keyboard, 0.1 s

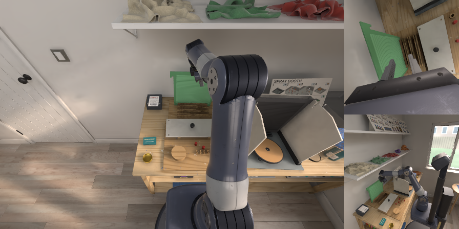R 167 440 639, 32 89 32, -2 34 -94, 38. Base. Head 0 49. Camera 786, 0 75 66, 100 0 0

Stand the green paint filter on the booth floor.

> f2 w18
